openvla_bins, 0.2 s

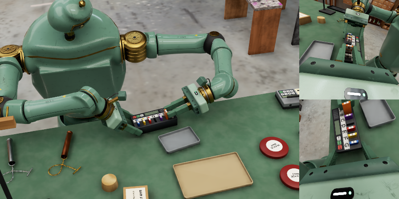R -51 86 1352, 70 39 60, 30 59 -75, 70. L 66 40 1341, -91 42 -3, -30 -60 74, 21. Camera 1801, -4 -77 -63

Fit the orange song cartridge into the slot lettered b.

128 128 128 128 128 128 137 128 128 128 129 127 129 83
